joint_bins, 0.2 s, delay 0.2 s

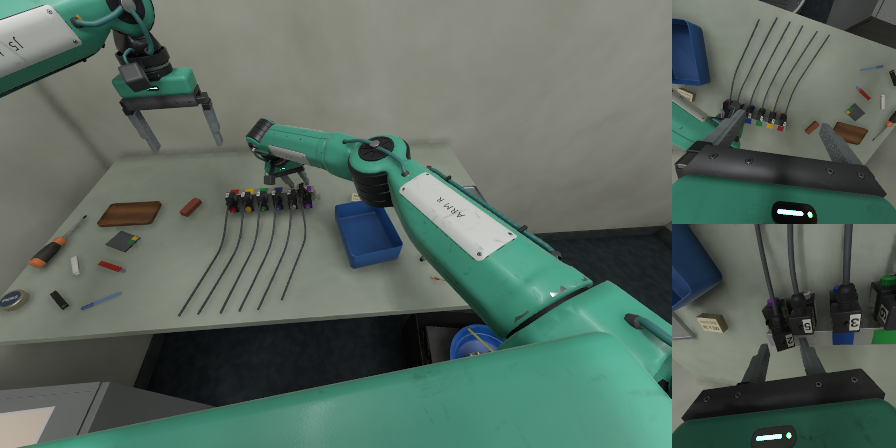R joints 85 -12 -109 30 -99 84 -126, 784 2 948, 17 -35 -92, 19 93 -31, 44. L joints 108 38 -91 90 -76 100 -127, 621 206 1219, 0 0 -100, 0 100 0, 110. Torso joints 697. Camera 133 -11 1485, 64 -11 -76, -17 -99 0

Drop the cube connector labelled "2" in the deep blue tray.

127 127 128 126 128 128 127 102 128 128 128 128 128 128 128 255 128
